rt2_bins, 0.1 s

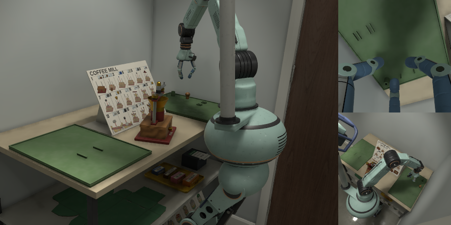R 405 -292 179, 0 -4 -100, 83 56 -2, 41, tips 0 -29 147, 25 14 146, -25 14 147. Base. Camera -533 1267 563, 52 -79 -32, -82 -56 6

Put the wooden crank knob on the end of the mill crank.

0 133 112 119 127 128 124 182 128 128 128 128 128 128 128 128 128 128 128 128
